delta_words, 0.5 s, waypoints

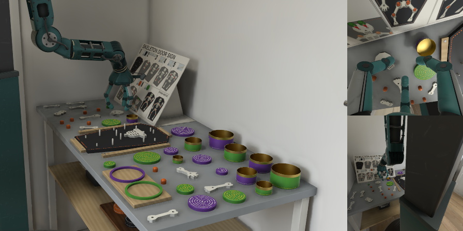R -198 538 1802, -1 100 -1, -26 -2 -96, 56, tips 0 -36 153, 32 18 152, -31 18 153. Base. Camera 593, 1 30 95, 100 -4 0

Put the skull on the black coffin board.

R left 21 down 10 away 60 cw 16 tipright 1 close 1t500501500i500500500m500500500 B500500500
